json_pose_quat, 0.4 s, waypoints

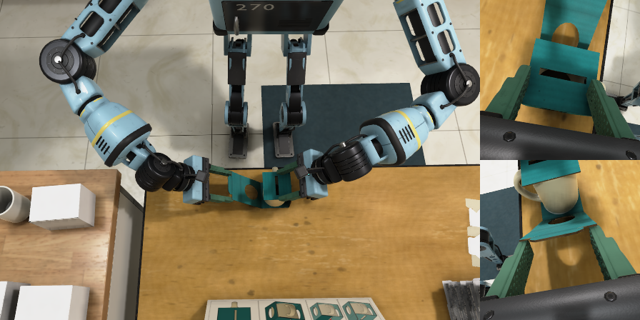R 500 -122 849, -4 77 -64, 100 4 -1, 61. L 498 23 858, 3 -65 -76, -100 -4 0, 61. Base. Camera 795 -75 1819, -35 -1 -93, -1 100 -1
{"right": {"position": [0.500, -0.122, 0.849], "rotation": [0.310, -0.628, -0.652, -0.292], "gripper": 0.061}, "left": {"position": [0.498, 0.023, 0.858], "rotation": [0.238, 0.677, -0.651, 0.248], "gripper": 0.061}, "base": [0.000, 0.000, 0.000]}

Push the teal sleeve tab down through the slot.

{"right": {"position": [0.497, -0.057, 0.888], "rotation": [0.315, -0.626, -0.648, -0.297]}, "left": {"position": [0.498, 0.024, 0.857], "rotation": [0.238, 0.677, -0.651, 0.247]}}
